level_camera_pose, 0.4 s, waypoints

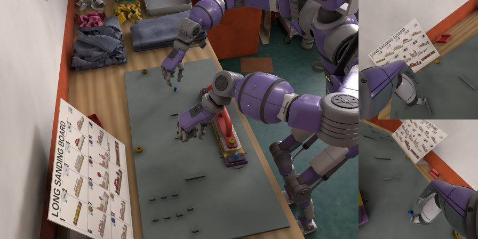R -76 857 1108, 0 100 -1, -76 0 -65, 17, tips 15 24 125, 15 69 125, 7 43 75, -10 40 66. L -12 755 697, -1 100 0, 98 1 19, 22, tips 15 -21 125, 15 -72 125, 6 -44 74, -10 -40 66. Base. Camera 915, -5 70 72, 100 7 0
R481714527500600499424500435017t500500500i500500500m500500500r500500500 L497689424499600500598501519022t500500500i500500500m500500500r500500500 B500500500

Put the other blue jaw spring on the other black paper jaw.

R481723527500600500424500435018r499500500 Lr500500499
